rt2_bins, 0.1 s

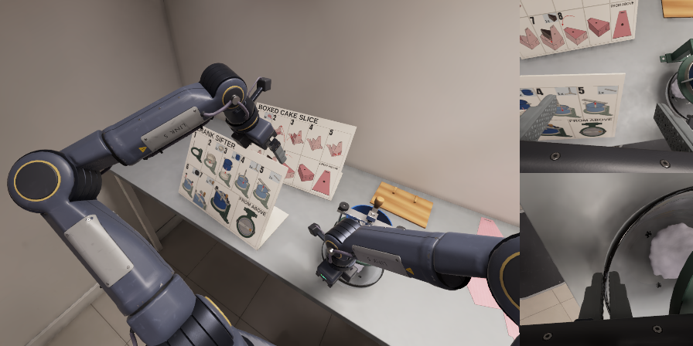R 406 54 61, 14 -4 -99, 96 -25 15, 6. L 461 329 354, 49 -9 -87, -18 -98 0, 110. Base. Head 35 42. Camera 41 50 722, 61 43 -67, 57 -82 0

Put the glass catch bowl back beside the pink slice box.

0 128 128 130 128 128 128 255 128 128 128 128 128 128 0 128 128 128 128 128
